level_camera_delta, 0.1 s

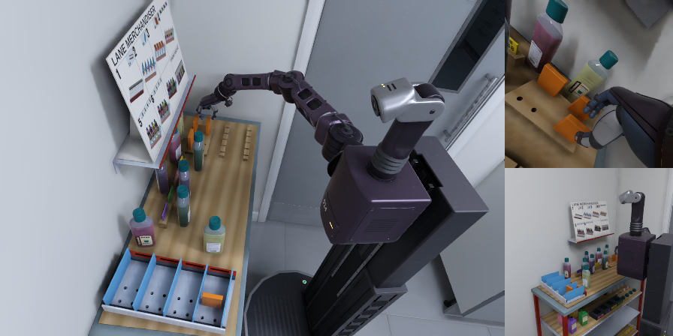R -91 847 1058, 0 100 0, -100 0 7, 32, tips 12 17 104, 20 62 105, 5 62 105, -9 34 55, -18 33 50. Base. Camera 954, 9 73 68, 99 -12 0

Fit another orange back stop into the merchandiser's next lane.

R500514500500500500500t500500500m500500500r500500500l500500500 B500500500
